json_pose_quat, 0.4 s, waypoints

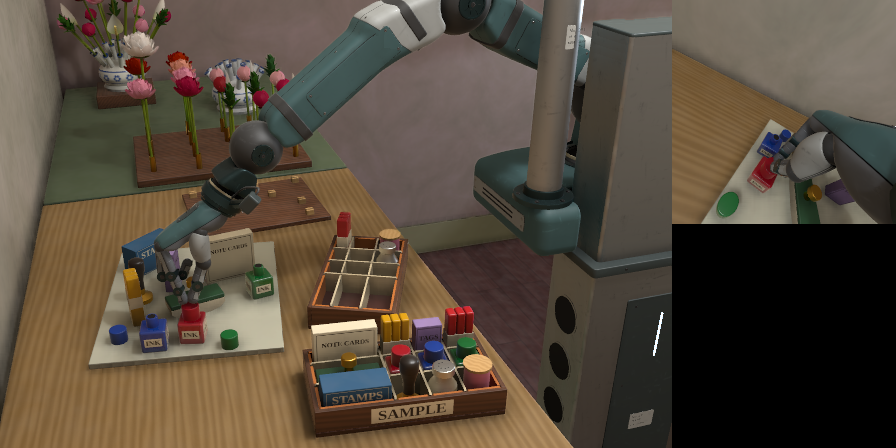R -29 719 83, -22 4 -98, 20 98 0, 0, tips 15 39 124, 17 52 126, 6 44 74. Base. Camera -974 740 637, 87 -23 -44, -26 -96 -2
{"arm": {"position": [-0.029, 0.719, 0.083], "rotation": [0.110, -0.098, -0.989, -0.010], "gripper": 0.000, "thumb": [0.015, 0.039, 0.124], "index": [0.017, 0.052, 0.126], "middle": [0.006, 0.044, 0.074]}, "base": [0.000, 0.000, 0.000]}

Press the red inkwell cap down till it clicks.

{"arm": {"position": [-0.029, 0.718, 0.072], "rotation": [0.111, -0.097, -0.989, -0.010], "thumb": [0.016, 0.050, 0.121], "index": [0.018, 0.040, 0.122], "middle": [0.006, 0.044, 0.071]}, "base": [0.000, 0.000, -0.001]}
